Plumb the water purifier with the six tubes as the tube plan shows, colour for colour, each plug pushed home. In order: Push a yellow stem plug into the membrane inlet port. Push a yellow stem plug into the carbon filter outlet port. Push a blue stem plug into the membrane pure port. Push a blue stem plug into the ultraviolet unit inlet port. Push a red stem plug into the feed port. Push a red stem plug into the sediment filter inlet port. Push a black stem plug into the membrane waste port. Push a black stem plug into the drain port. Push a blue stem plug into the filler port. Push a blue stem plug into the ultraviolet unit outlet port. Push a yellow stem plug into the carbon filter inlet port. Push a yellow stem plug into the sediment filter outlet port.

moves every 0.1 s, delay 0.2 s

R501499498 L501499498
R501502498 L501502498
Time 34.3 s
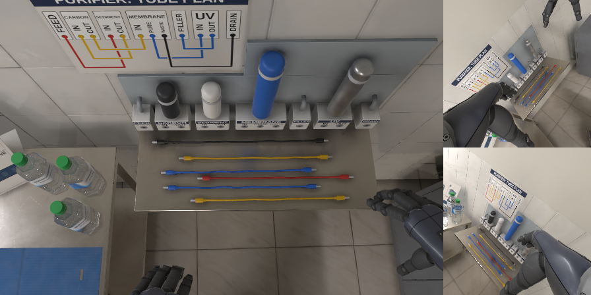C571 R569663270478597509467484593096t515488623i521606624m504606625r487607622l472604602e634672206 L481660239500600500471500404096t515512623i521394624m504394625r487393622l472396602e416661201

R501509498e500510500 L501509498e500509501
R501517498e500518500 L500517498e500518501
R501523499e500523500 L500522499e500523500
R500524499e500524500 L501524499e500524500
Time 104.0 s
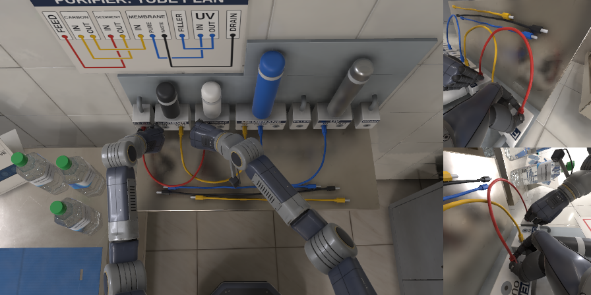C571 R487775359499574567400500498001t517535624i517557625m506545562r490543555l478542551e563732270 L441776358463561570415448500000t515463624i516441626m507455563r490457556l478458551e443744251

Rt501497500i500503500 Lt501502500i500497500
Rt501497500i500504500 Lt501503500i500496500
R502497497t499496500i499505500m500499505r500498504l501498503 L501497497t500506499i499495499m500502503r500502504l500502503
R504491493t498498500m500499504r500499503l500499503 L501491494500499500500i499497500m500501504l501503505
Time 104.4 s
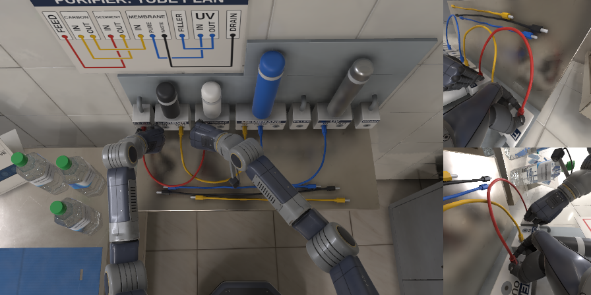C571 R487775359499574567400500499005t517532624i517560625m506545562r490543555l478542551e564734269 L441776358462560571415447500005t515466625i516439626m507455563r490457556l478458551e443745250

R509485489500502500500m500499508r500498507l501498505 L502485490501497500500t499503500m499501508r500502507l500501503
R524486483501507500500i499500500m500500505r500499504l500499503 L504486484502493498500m499500504l501501505
R539490478501512500500i499500500 L506490479504489497500r500500502
R547494475501514500500m500500502r500500502l500500502 L506493476505486496500m500500502r500500502l501501504
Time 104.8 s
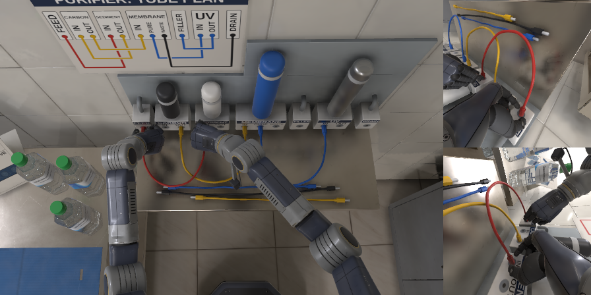C571 R488772357500574567400500500010t516529624i516565626m506544567r490541559l478541554e568736269 L441773356461560570415448497012t515472624i515434626m507456567r490459560l478460555e443746249

R548496475501515500500m500500502r500500502e527526473 L507496475505485496500r500500502l500500502
R547499475500515500500m500500502e522524471 L506498475505484496500
R546500474500515499500m500500502r500500502l500500502 L506499475505484495500m500500502r500500502l500500501
R546500473500516499500m500500502r500500502 L506500475505484495500m500500502
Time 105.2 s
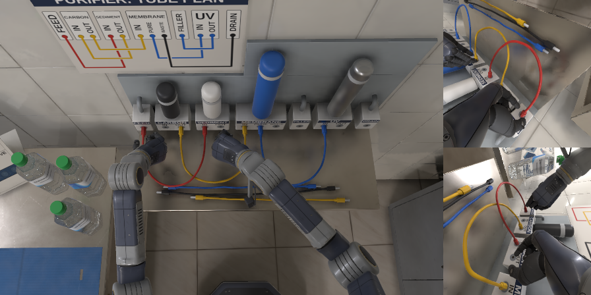C571 R507769347513573567402499519010t516529624i515565626m506544571r490541563l478540557e581748258 L443770346451558565414453477011t515472625i515434626m506457570r490459564l479461559e447754239

R545500473501517499500 L506499474505484495500m500500502r500501501
R545501472501517499500 L507499473505483495500m500500502
R545501472501517499500l501499501 L507499472505483495500
R543500472500518499500 L507499472505483496500
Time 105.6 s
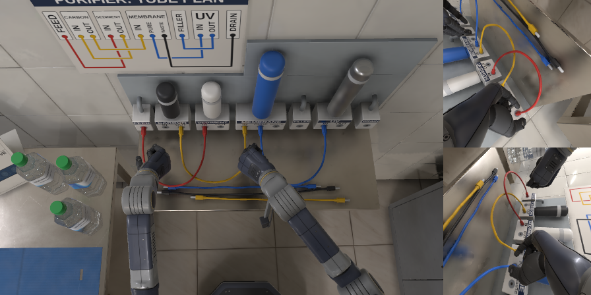C571 R525769337526572564408499539010t516529624i515565626m507544573r490540565l478540559e587758242 L445770336442557558419461457011t515472625i515434626m506457572r490459565l479461560e455761228

R541500471500518499500 L506499472505483496500
R538501471501517499500 L506500472506482495500
R536501472501517499500 L506500472506482495500
R535502472500518499500 L506500473505483495500
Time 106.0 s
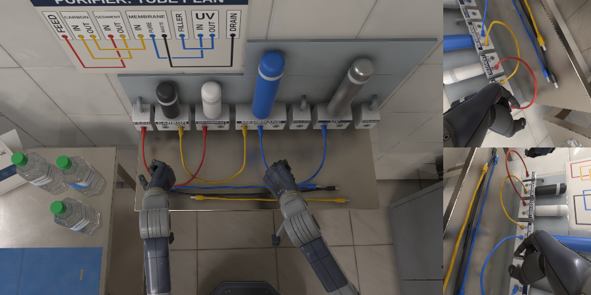C571 R547769323544572554423499564010t516529624i515565626m507544574r490540566l479539560e586765224 L447769322432558544432473432011t515472625i515434626m506457574r490460566l479461560e465766216

R533505472500518499500 L506502474505483495500
R530511475500517499500 L506509476505482495500
R529517479501517499500 L506515479505482495500
R527523486501517499500 L507521486506483495500
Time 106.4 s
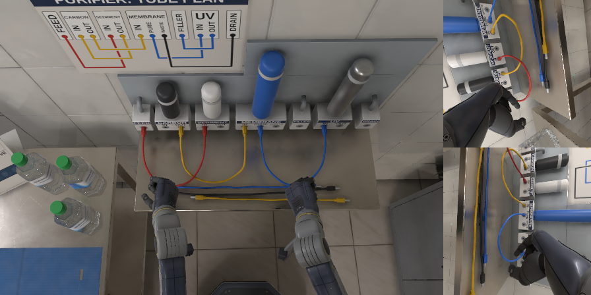C571 R562770311557571542442498582010t516529624i515565626m507544574r490540566l479539560e583767208 L450770310427561531451484414011t515472625i515434626m506457574r490460566l479461560e474766205

R524527493501517499500 L506525493506483495500
R521529498501517500500 L505528498505483495500
R519529501500517500500 L504528500505482495500
R517527503500516499500 L504526502505483495500
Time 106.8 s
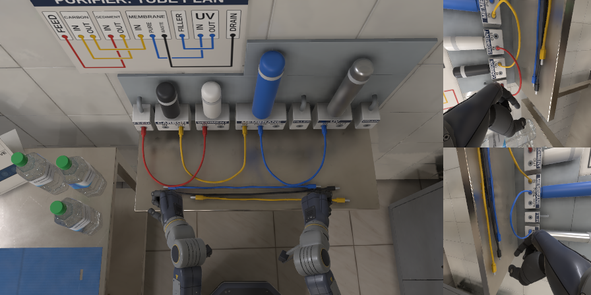C571 R575779304566570527465497594010t516529624i515565626m507544574r490540566l479539560e580766198 L452779303425565516475495403011t515472625i515434626m506457574r490460566l479461560e478766197

R513524505501514500500 L503524504505485495500
R508517511501510500500 L502517509504490497500
R504510518 L501509515
R501503523500501500500 L501503520
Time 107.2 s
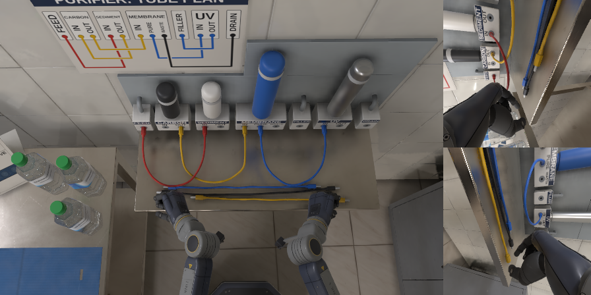C571 R582791305571570511488496599010t516529624i515565626m507544574r490540566l479539560e581766203 L454791304428569502499503400011t515472625i515434626m506457574r490460566l479461560e475766201

R500499524 L501499521500499499500
R499497521 L500498518
R499497515 L500498513
R500498507 L500498506i500501499
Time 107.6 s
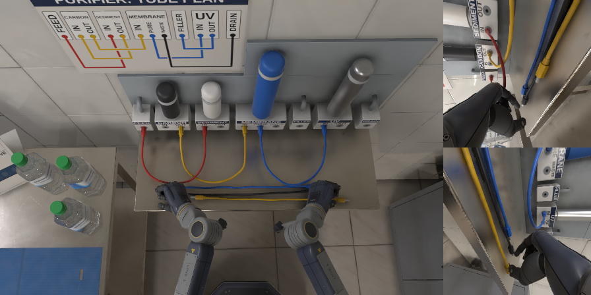C571 R584794313572569508493496600010t516529624i515565626m507544574r490540566l479539560e584766215 L454793311428570501503504400011t515472625i515435626m506457574r490460566l479461560e469766211

hold
R500499499
hold
hold
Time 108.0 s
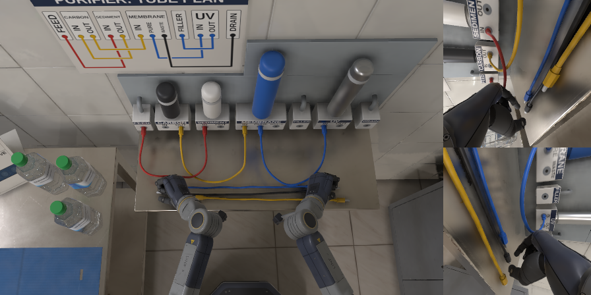C571 R583793319571569508493496600010t516529624i515565626m507544574r490540566l479539560e585766220 L454793316429570500504504400010t515472625i515436625m506457574r490460566l479461560e468766215

hold
L500500500
R500499500 L499500500i500499501
Li499498501
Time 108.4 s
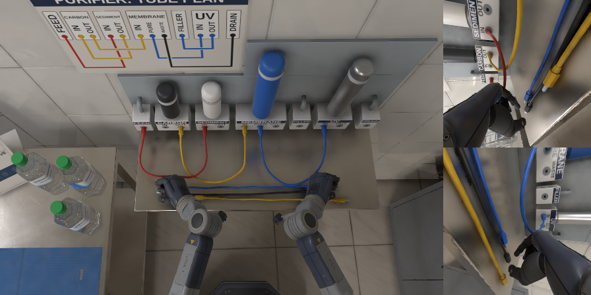C571 R583793319571570508492496600010t516529624i515565626m507544574r490540566l479539560e585766220 L454793316429570500504504400010t515472625i515436625m506457574r490460566l479461560e468766215

hold
R500500499
hold
R500500499 L499502500
R500501500 L498506501
R500503501 L497508501
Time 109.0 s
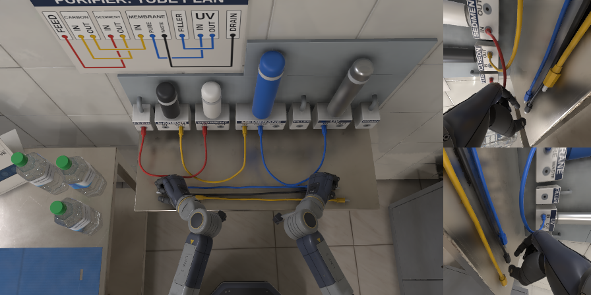C571 R583793319571570508492496600010t516529624i515565626m507544574r490540566l479539560e585766220 L454793316429570500504504400011t515472625i515435626m506457574r490460566l479461560e468766215

R500503502 L498508500i500500499
R500503501 L499506498
R499504500 L501503494i500500499
R500504499 L502501492
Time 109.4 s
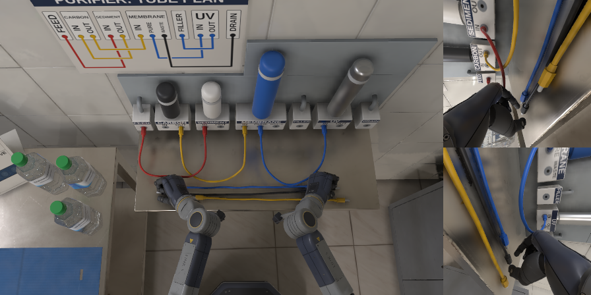C571 R583794320571569508492496600010t516529624i515565626m507544574r490540566l479539560e585765221 L453796316429570500504504400011t515472625i515435626m506457574r490460566l479461560e468766215

R500503499 L502500491
R500503499 L503500493
R500503499 L505500496i500500501
R500502499 L508500498
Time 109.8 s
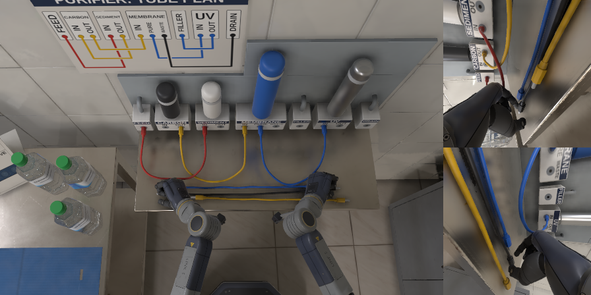C571 R583796320571570508492496600010t516529624i515565626m507544574r490540566l479539560e585765221 L453797314429570500504504400011t515472625i515435625m506457574r490460566l479461560e469766212

R500502499 L508500499
R500502499 L507500500
L507500500
hold
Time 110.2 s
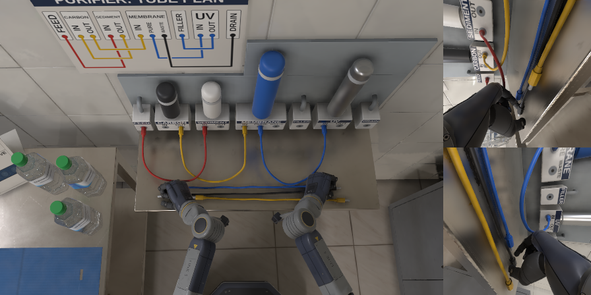C571 R583797320571570508492496600010t516529624i515565626m507544574r490540566l479539560e585765221 L456798313429570500504504400011t515471625i515435626m506457574r490460566l479461560e469766212

R501500499 L502499499
Lt501499500
Rt500503501i501494500 Lt501494500i501506500
R500500499 L500500500
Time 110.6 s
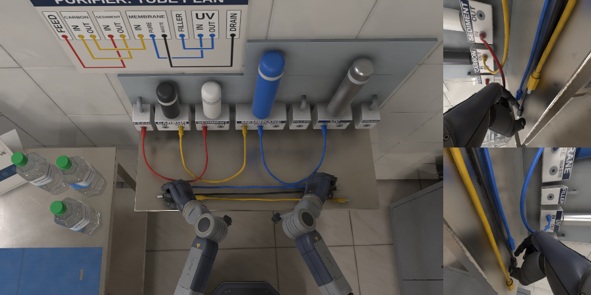C571 R583798320571570508492496600010t515529624i515565626m507544574r490540566l479539560e585765220 L458798313429570500504504400011t514471625i515435626m506457574r490460566l479461560e469766213

Rt500504500 Lt500494500i500506500
Rt500506500i500494500 Lt500495500i500506500
Ri500495500 Lt501494498i501507498
Rt501502499i500498499 Lt502483494i503518493m500500498r500499498l500500498
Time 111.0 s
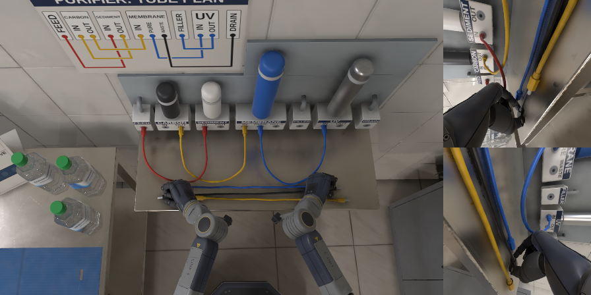C571 R583798320571570508492496600005t514531625i516560626m507544574r490540566l479539560e585765220 L458798313429570500504504400004t514467625i516440626m506457574r490460566l479461560e469766213

Rt502514496i502486495m500500499r500500499l500501498 Lt503481493i504520492m500500497r500500497l501500497
Rt503525491i504475490m500500497r500500497l500500497 Lt502484495i503516495m500500497
Ri504476491l501500497 Lm500500497r500500497l501499497
Rt502515495i502484494m500500497r500500497l501500497 Lt503481494i502518493m500500497r500500497
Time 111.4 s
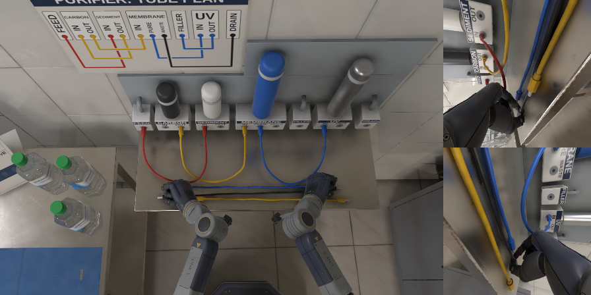C571 R583798320571570508492496600003t514533625i516558626m507544574r490540566l479539560e585765220 L458798313429570500504504400001t514466624i516443626m506457572r490460564l479461558e469766213

Rt503518494i501482492m500500497r500500497 Lt503483495i502516494m500500497l500500498
Rt503521493i502478491m500500497l500500498 Lm500500497r500500497l500500498
Rt503516495i503484494m500500497r500500497l500500498 Lt503480493i502519492m500500497l500500498
Rm500500497l500500498 Lt503477492i502522491m500500497r500499497l500499498
